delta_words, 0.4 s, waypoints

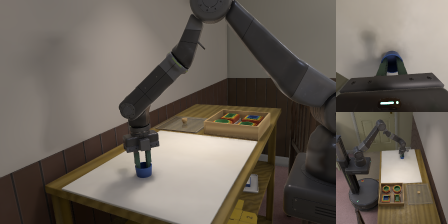R -108 390 819, 0 100 0, 92 0 40, 24. Base. Camera 1243, -1 24 97, 100 6 0

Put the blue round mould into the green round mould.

R up 10 away 1 tipaway 0 open 1 B500500500
